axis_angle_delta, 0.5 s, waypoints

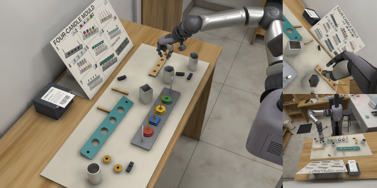R 538 -238 168, 0 1 -100, 100 -1 0, 7, tips 13 25 105, 13 53 105, 6 37 62, -8 34 55. Base. Camera 162 777 1063, 30 -63 -72, -90 -43 0

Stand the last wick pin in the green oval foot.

position: 6.0 -18.0 -3.1; rotation: -0.93 -0.32 -0.18 0.3; gripper: 0.8; thumb: 0.0 -0.1 0.0; index: 0.0 0.1 0.0; middle: 0.0 0.0 0.0; ring: 0.0 0.0 0.0
base: 0.0 0.0 0.0
